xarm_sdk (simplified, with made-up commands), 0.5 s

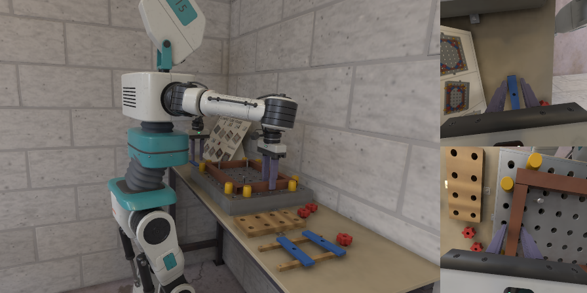R 377 -298 78, 0 0 -100, 17 98 0, 40. L 386 301 46, 0 0 -100, -99 12 0, 37. Base. Camera -353 -1058 424, 54 82 -19, 84 -54 3
right.set_servo_cartesian([377.1, -297.8, 77.5, -180.0, -0.2, 170.0])
right.set_gripper_position(265)
left.set_servo_cartesian([385.9, 301.0, 46.4, 179.9, 0.2, -97.1])
left.set_gripper_position(245)
base.move(0.0, 0.0, 0.0)

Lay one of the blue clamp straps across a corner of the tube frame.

right.set_servo_cartesian([364.5, -352.9, 133.4, -180.0, -0.2, 155.8])
right.set_gripper_position(239)
left.set_servo_cartesian([397.3, 348.5, 49.3, 180.0, -0.2, -98.3])
